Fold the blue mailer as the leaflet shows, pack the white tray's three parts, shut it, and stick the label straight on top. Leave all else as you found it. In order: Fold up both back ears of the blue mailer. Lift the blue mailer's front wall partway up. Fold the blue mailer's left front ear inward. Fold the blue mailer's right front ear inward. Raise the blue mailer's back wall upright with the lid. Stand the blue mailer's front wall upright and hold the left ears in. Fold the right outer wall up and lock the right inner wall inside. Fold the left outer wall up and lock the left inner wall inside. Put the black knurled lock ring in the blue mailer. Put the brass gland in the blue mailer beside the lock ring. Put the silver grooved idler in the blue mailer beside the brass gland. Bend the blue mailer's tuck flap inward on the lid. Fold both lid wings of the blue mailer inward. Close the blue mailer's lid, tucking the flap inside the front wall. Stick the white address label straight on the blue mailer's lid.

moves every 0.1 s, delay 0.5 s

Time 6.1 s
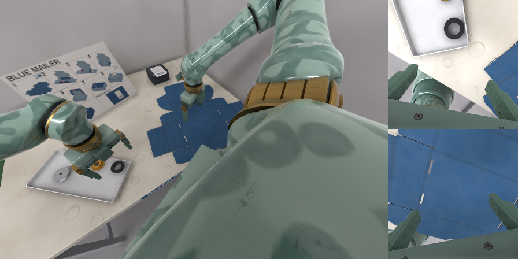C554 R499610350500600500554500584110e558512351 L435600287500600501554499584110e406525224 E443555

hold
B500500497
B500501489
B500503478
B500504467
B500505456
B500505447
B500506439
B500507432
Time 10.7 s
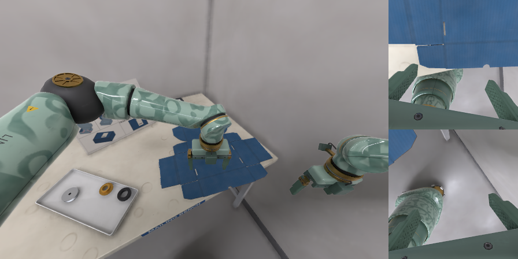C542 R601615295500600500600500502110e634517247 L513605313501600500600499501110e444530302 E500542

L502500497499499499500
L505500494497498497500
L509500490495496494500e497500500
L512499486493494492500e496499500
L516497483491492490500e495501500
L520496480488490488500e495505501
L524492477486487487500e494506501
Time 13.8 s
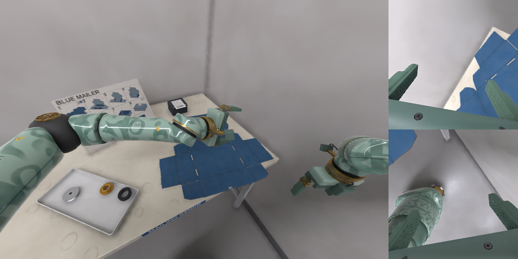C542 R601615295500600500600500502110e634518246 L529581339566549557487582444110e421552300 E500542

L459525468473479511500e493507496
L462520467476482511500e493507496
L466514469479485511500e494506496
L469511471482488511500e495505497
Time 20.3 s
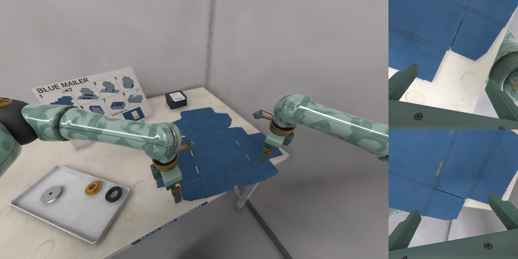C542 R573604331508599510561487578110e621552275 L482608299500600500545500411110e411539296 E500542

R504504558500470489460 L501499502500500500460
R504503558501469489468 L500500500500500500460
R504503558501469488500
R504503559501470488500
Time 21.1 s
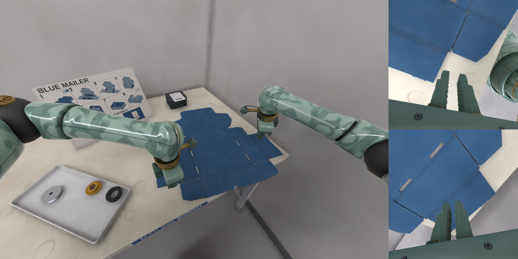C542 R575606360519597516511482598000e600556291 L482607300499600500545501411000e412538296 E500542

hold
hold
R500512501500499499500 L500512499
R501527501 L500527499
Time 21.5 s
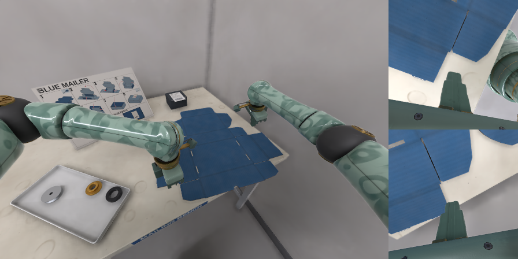C542 R576607380524594523475483595000e585555298 L482607300499600500545501411000e412538296 E500542

R500533501500499500500 L500533499
R500528501 L500528500
R500520500 L500520499
R500515499 L500514499
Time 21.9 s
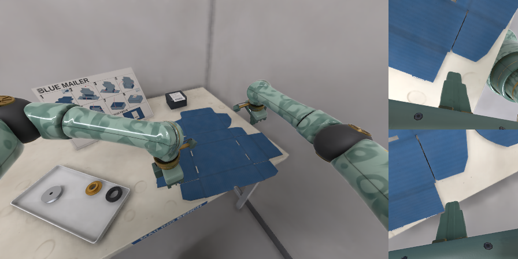C542 R576609381525594525474482595000e584556298 L482609300499600500545501411000e412539296 E500542

R500508499 L500509499
hold
hold
R496504494 L503502507
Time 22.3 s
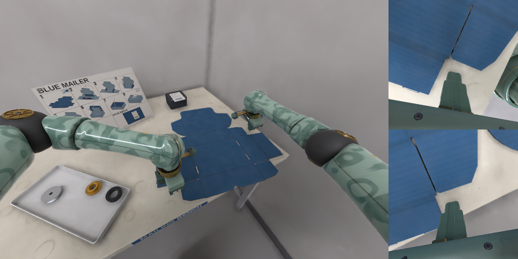C542 R576620381524594525473482595000e581561297 L482620300499600500545500411000e413548296 E500542

R491502487500501500500 L502501512
R484502480499504501500 L488501514500503500500
R480502476499507501500 L469501510501507500500
R476503473499509501500e509503496 L456501507501509500500
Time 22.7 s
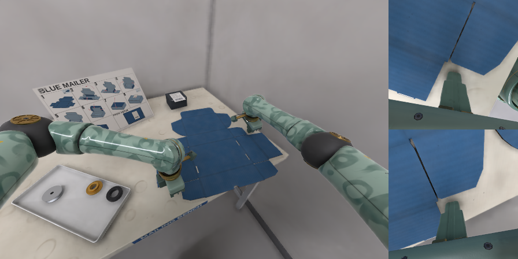C542 R576622381525594525473481594000e580561298 L482622300500600501545501411000e413549296 E500542

R474503472498509501500 L454501505500509500500
R474503471498509501500 L455501505499509501500
R474503472498509501500 L456501506500509501500
R474503472498509501500 L457501506500509501500
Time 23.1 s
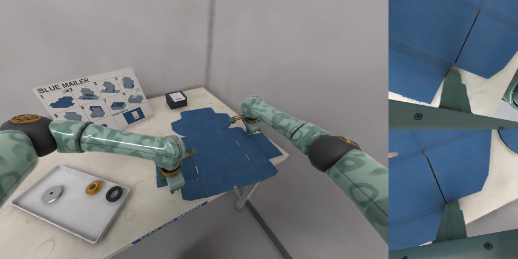C542 R572622376526593525477481595000e586564295 L479622303500600500542500409000e408549294 E500542

R475504473498510502500 L460499505500508501500
R484504486496513508500 L472488502
R496504501493517514500 L485476503
R501504510492518518500 L495477520500498501500
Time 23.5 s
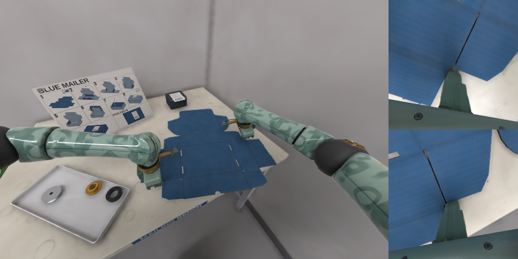C542 R563622365529593522489480597000e588565294 L461622306500600500529500404000e392549284 E500542

R504504515493518517500 L497488541500496502500
R506505513495513513500 L498495551499495502500
R506507507497508508500 L498496552500495502500
R505507504499504503500 L498497553501495501500
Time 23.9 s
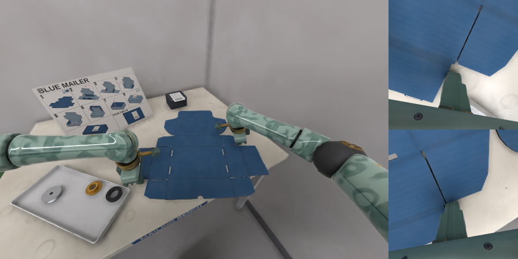C542 R557622358526595514507484598000e587565295 L447619308500600501520501402000e384546277 E500542

R505507503 L499498554501496501500
L499498554501496502500
L499498554501495502500
L499502551501495502500
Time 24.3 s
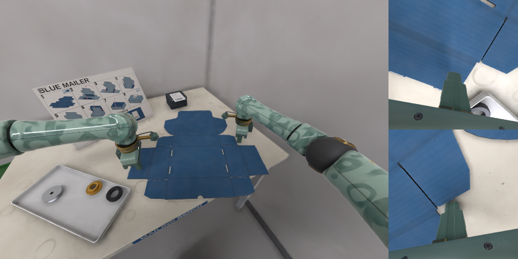C542 R558623363506600500530498595000e583564297 L445614324498600500526500403000e391544284 E500542

L500508545501496502500
L501518529
R505507503 L501524512
L500523504
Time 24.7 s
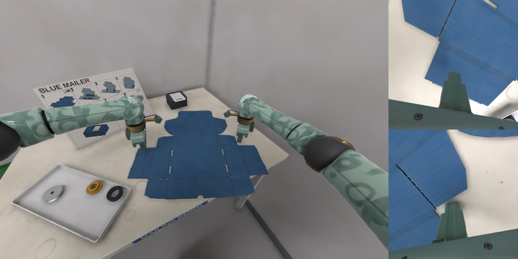C541 R558623363504600499531500595000e583564297 L444612346496600500532501405000e404545293 E500542

L501517502
L502509501
hold
hold
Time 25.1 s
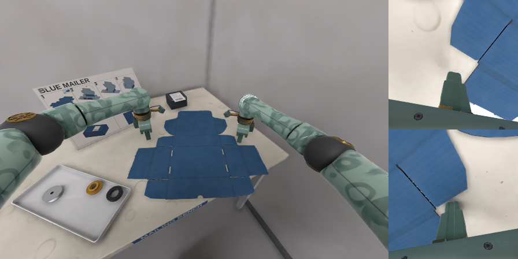C542 R558623363504600499531500595000e583564297 L443618361494600499536502407000e416550297 E500542

R505504507501500498500 L505501501500498500500
R505502511501499498500 L510499502500497500500
R501502510 L514499502
R496502505501499499500 L514500502
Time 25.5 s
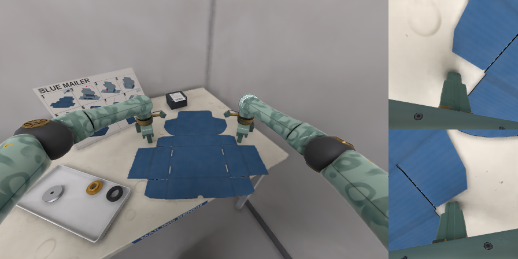C541 R558623363504600499531500595000e583564297 L443622361494600500536502407000e417553298 E500542

R494502502 L511501501
R493502501 L506500501
R493498501 L502496500
R495495501 L500493500
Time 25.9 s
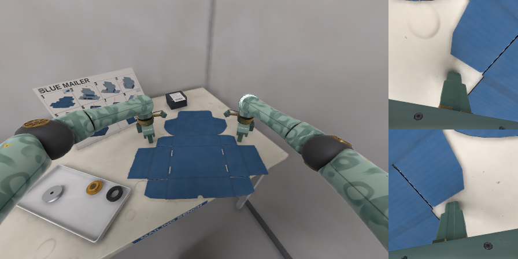C542 R558623365505600499530499595000e580563298 L446622361494600500539503408000e418552298 E500542

R502496501 L496496500
R506500499 L494501499
R504505499 L497505499
R498505500 L503506500
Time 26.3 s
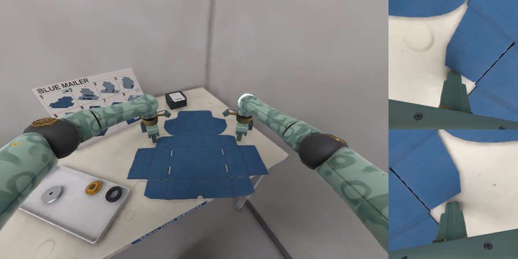C542 R557623365506600499530499595000e578562298 L449622361494600500539503408000e420552298 E500542

R494503500 L506503500
R492502499 L506500500
R491499499 L505497500
R493496499 L502493500
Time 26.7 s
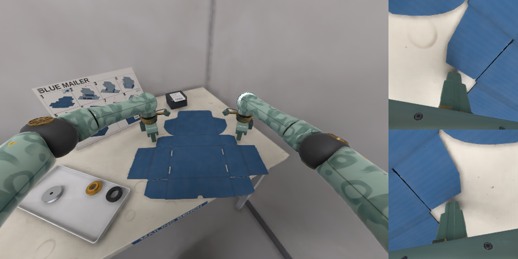C542 R558622365505600500530499595000e579563297 L448621361494600500539502408000e419552298 E500542

R493490499 L504488499
R494485499500500502500 L506485499500500498500
R492483499500500505500 L508484499500500495500
R490483500500500509500 L509484500500500491500
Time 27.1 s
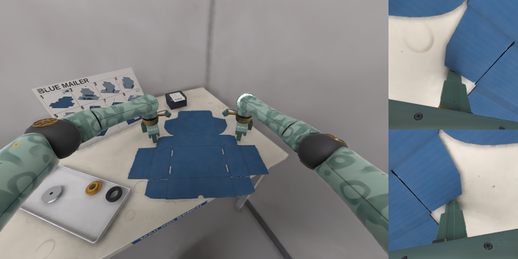C542 R557623365506600500530498595000e578563298 L450622361494600500539503408000e421552298 E500542

R488484500500500515500 L512484500501500485500e486494497
R486485499499500518500 L514486500501500482500
R485488499499500517500 L515488500500500483500
R483492499499500514500 L517492500500500485500
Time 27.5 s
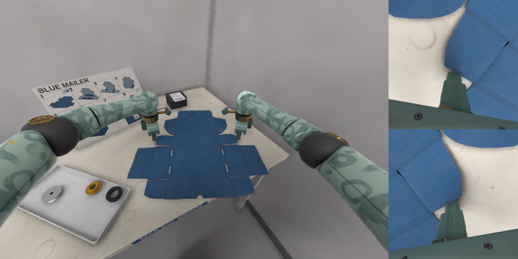C542 R555618365504600500530499595000e580561298 L450616361495600500539502408000e419550298 E500542

R475494499500500512500 L525495500500500488500
R468495499500499509500 L531495501501500491500
R465495499502497505500 L535495501502502496500
R464497500505495501500 L536497503505505499500
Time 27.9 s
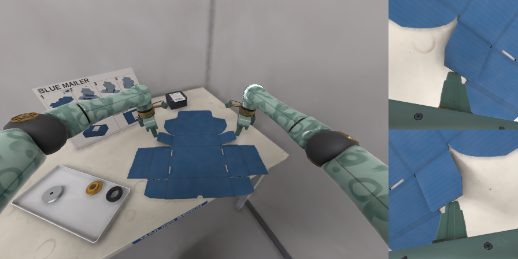C542 R552612365486599499530505595000e583560297 L453610362513599501538496408000e414549297 E500542

R464503501508490501500 L536503504508510499500
R466509501511487503500 L533509504511513498500
R471514499511488504500 L528514501511512497500
R476517497509490504500 L525517499509510497500
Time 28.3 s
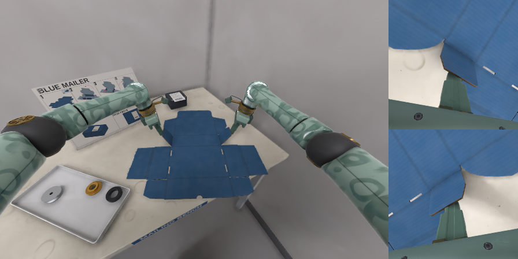C542 R542609365471596498528510596000e580561297 L464608362528596502537491407000e417550297 E500542

R478519496508491503500 L523518497508509497500e504512499
R480518496507492503500 L520518497507508497500
R488511497504495502500 L512512498505505498500
hold
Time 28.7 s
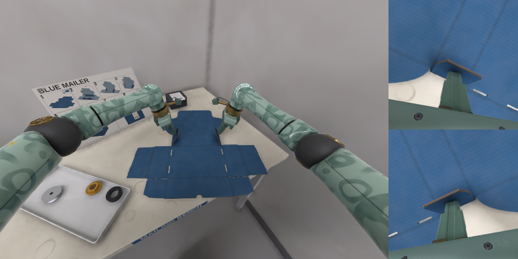C542 R527612365468595506513498599000e577566297 L478610364530595509523502403000e422554298 E500542

R499501499
hold
R499498499 L500498500
R496484499499500500500e501489504 L502489499499500500500
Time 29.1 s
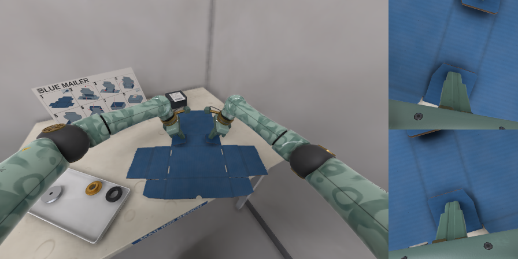C542 R518619363463592512501488599000e575571295 L488618363536592516510513401000e424558298 E500542

R492471497497499501540 L505478499498500500500
R482475488495498502540 L506471499498501500500
R472491478494498504540 L506473495498501500500
R464507472494497506540 L503485478497498503500
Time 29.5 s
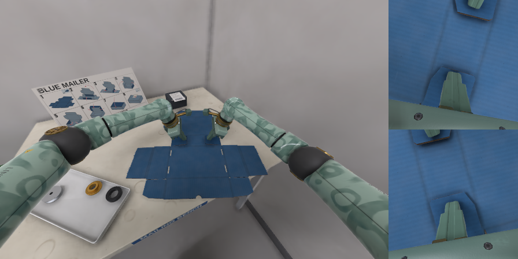C542 R518619363463592512501488599000e575571295 L488618363536592516510513401000e424558298 E500542

R462516470494497507540 L500497459496495506500
R472521476495498505525 L498503448495494507500
R484523486497499503500 L498504446495494507500e481487496
R494523494 L498505446494493507500
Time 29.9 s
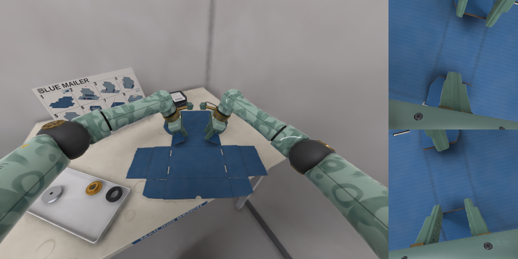C542 R511611359460591505499493600045e574568297 L490608362536592513509511401000e425553299 E500542

R499521498 L498505446494493507500
R501516498 L498504446494494508500
L498505447494494508500
L499506448494494508500
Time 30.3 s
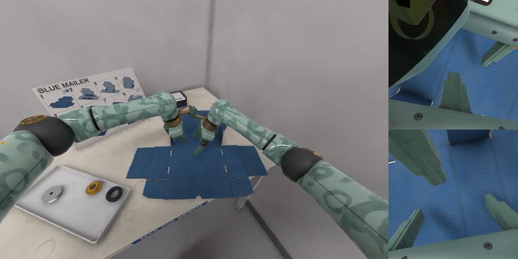C542 R499619349454589498496500600099e570574294 L490608343527596510516506402000e416549297 E500542

L499505448495494507500
L498504448495494507500
L498504448494494507500
L499508451495494507500
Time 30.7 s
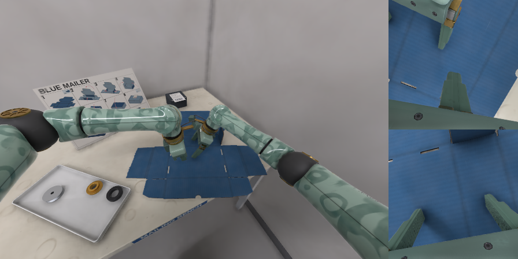C542 R498621350452588498496500600098e569576294 L490610321516599505525501403000e413544297 E500542

L499513458495495506500
L499520474497497504500
L499524490
L500521499
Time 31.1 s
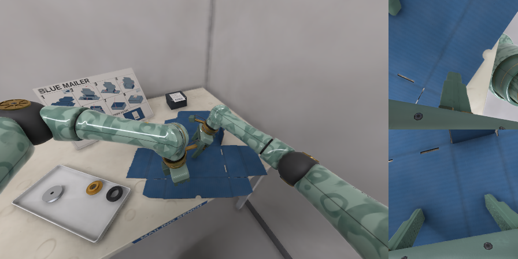C541 R498621350452587498496500600098e569576294 L490612298506600500534498406000e417540299 E500542

L500515501499500500500
L500508501
hold
hold
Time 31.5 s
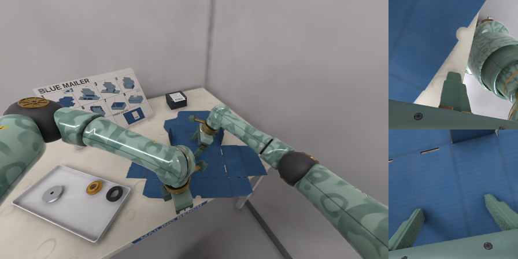C542 R498621350452587498496500600098e569576294 L489621286500600496539496408000e422543300 E500542

L495503506
L490502511
L490502515
R501517498 L494500514
L498495511
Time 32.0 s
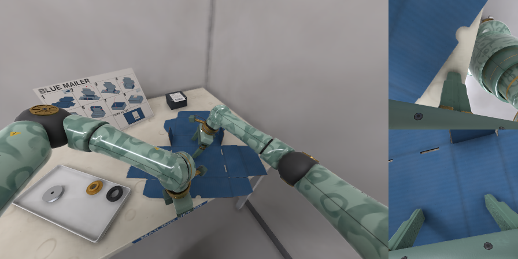C541 R498621350452588498496500600098e569576294 L490622286500600496539496408000e422545300 E500542

L499490506
L499493500
L500501494
L500507496
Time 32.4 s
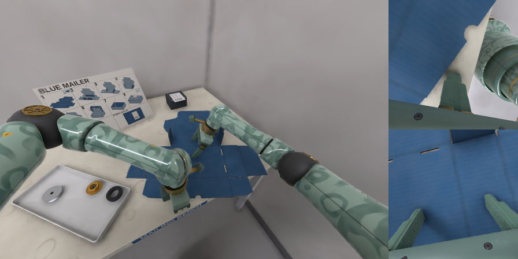C541 R498621350452587498496500600098e569576294 L487622289500600495539495408000e419545299 E500542

L499509503500501500500
L499506510
L499501513
L500498512
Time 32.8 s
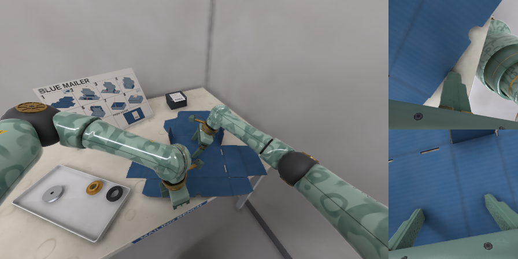C542 R498621350451587498496500600098e569576294 L487620289500600495539495408000e419543299 E500542

L500495510
L500490510
L500486511503499500500
L500484512506499500500
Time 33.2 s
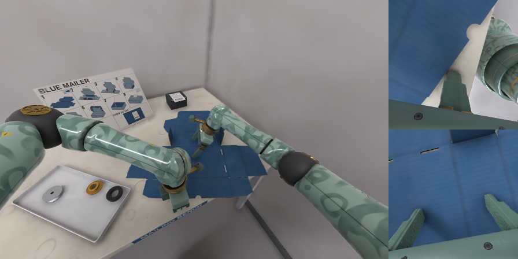C541 R498621350452587498496500600098e569576295 L487622290500600494538495408000e419545299 E500542

L501484513510500500500
L501484514515500500500
L501485515518500500500
L501488516517500500500
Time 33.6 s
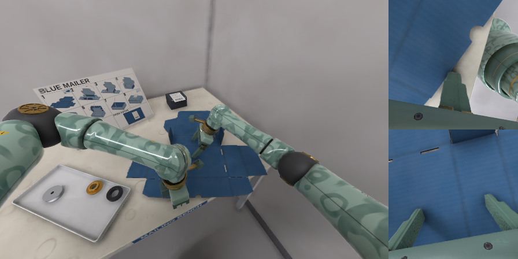C541 R498621350452587498496500600098e569576295 L487620291500600493538494408000e419542299 E500542

L501491516514500500500
L501495513509500500500
hold
hold
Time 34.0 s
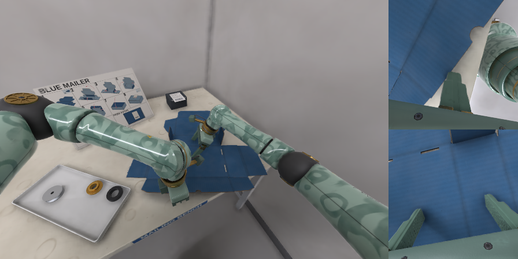C541 R498621350452588499496500600098e569576295 L487613293499600507538507408000e420535300 E500542

hold
L500500517
L500498528
L499499534498500500500
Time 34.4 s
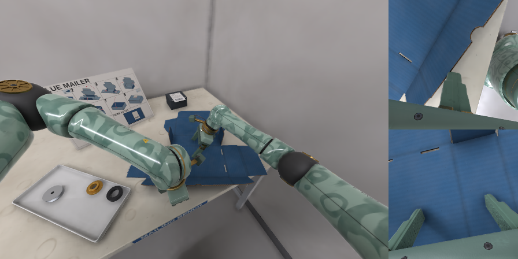C541 R498621350452588499496500600098e569576295 L487610296498598522538521410000e422532300 E500542

L499499533494500500500
L499502532493499500500
L499505531493499499500
L498509528494500499500
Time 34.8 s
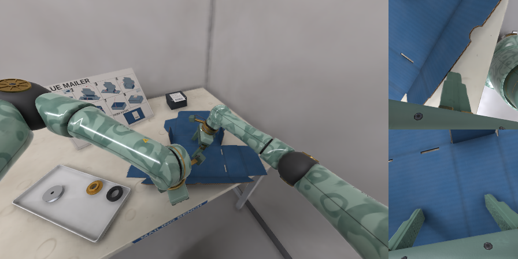C541 R498621350452587499496500600098e569576295 L487609299499597522538521410000e420531299 E500542

L498511523496500500500
L498508514498500500500
L498503504500501500500
L494495491502511500500
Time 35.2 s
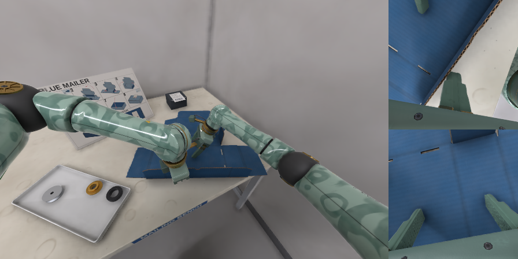C541 R498621350452587498496500600098e569576294 L486608311498599515538514409000e418534299 E500542

L488490480503521500500
L480490473504523499500
L474494471503520498500e462504484
L466501472502512498500
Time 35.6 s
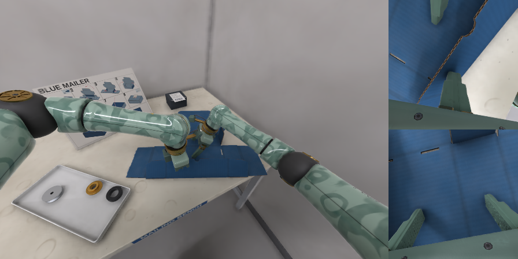C542 R498621350451587498496500600098e569576294 L486611318500600509538508408000e418537299 E500542

L459507476500505498500
L456509488500501498500
L459509503499500497500
L473506522
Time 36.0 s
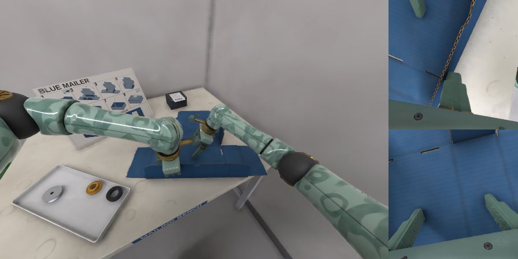C542 R498621350451587498496500600098e569576294 L480607309504599514512513402000e406536294 E500542

L490503536499500499500
L506501540497500497500
L517501538495500494500
L528501531494501491500
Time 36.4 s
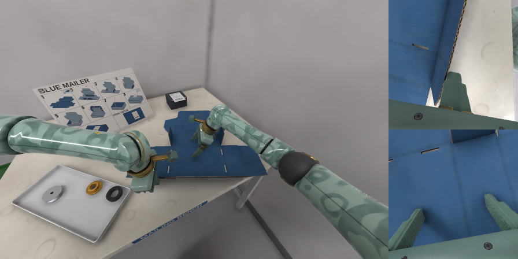C542 R498621350452587498496500600098e570576294 L463610301508598515505515401000e387540281 E500542

L537501521494501488500
L542502509495501486500
L542502498496501485500
L536504489498501488500
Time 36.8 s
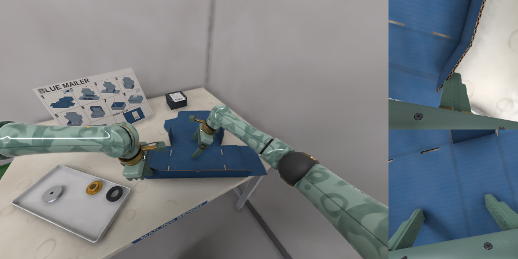C542 R498621350452587498496500600098e569576294 L461611314513599512506511401000e389542283 E500542

L527506483500500491500
L517508479
L509508479500500498500
L504506487
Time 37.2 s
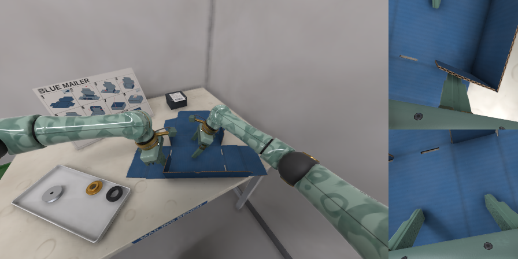C542 R498621350452587498496500600098e570576294 L476611321530595503505502400000e397547288 E500542

L502502498
L506498514
L512494527
L515492534
